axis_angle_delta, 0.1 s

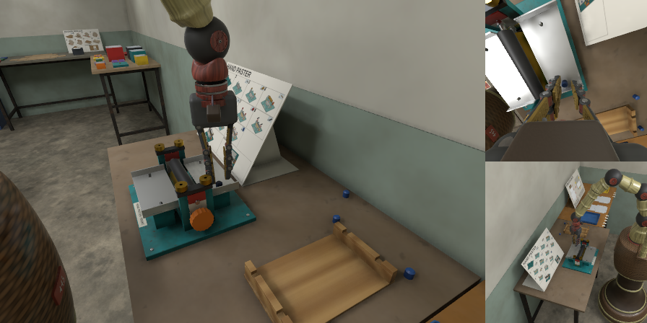R 523 141 109, 0 -1 -100, 98 -21 1, 23. Base. Camera 388 -384 433, 30 82 -49, 93 -36 -3

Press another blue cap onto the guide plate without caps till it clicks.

position: 3.4 -1.2 1.3; rotation: -0.14 0.05 -0.99 0.3; gripper: 2.8
base: 0.0 0.0 0.0
